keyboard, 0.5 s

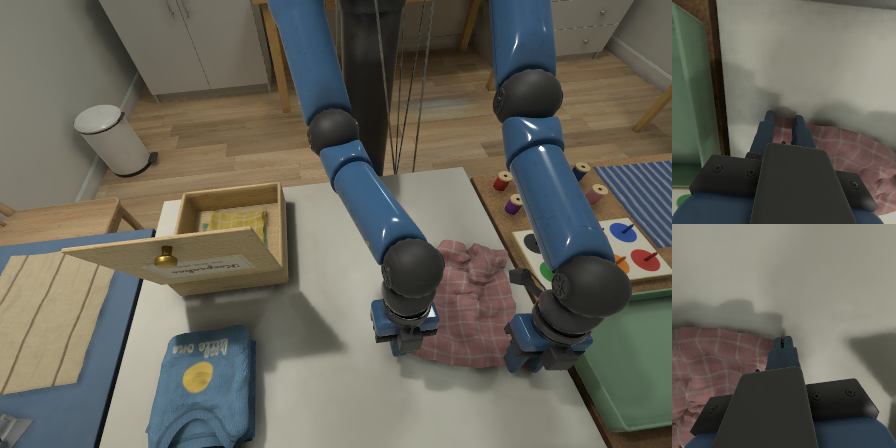R 89 579 146, 2 98 -18, -99 0 -12, 2. L 301 590 119, 0 98 -19, -100 -1 -1, 28. Base. Camera 609, -3 81 58, 100 4 0

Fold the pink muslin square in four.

R> z3 L> f5 x10
